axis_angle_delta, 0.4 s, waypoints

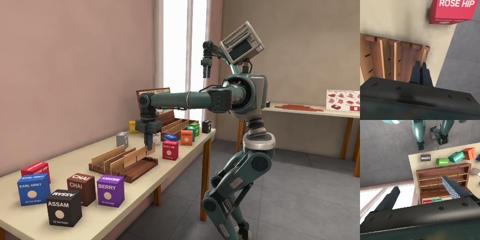R 298 -187 400, 0 0 -100, 0 100 0, 110. L 376 516 93, 1 0 -100, -99 15 -1, 4. Base. Camera -45 1246 405, 34 -91 -22, -93 -36 2

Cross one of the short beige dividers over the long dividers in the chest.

left position: 0.5 -7.2 6.0; rotation: 0.00 -0.01 -1.00 11.9; gripper: 0.0
base: 0.0 0.0 0.0
